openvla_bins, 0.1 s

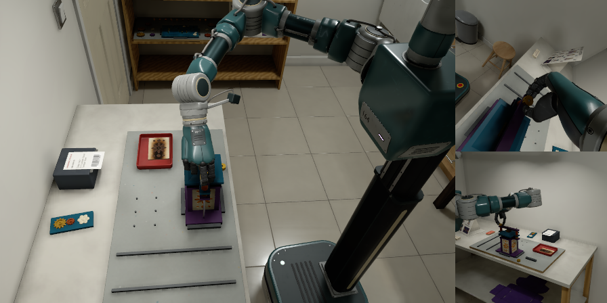R -59 58 894, -4 70 72, 20 71 -68, 23, tips 16 27 124, 23 66 124, 7 66 125, -10 43 56, -22 42 51. Base. Camera 916, 6 -70 -71

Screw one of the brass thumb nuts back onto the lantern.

127 128 128 130 99 99 59 128 128 128 128 128 128 128 128 128 128 128 128 128 128 128 128 128 128
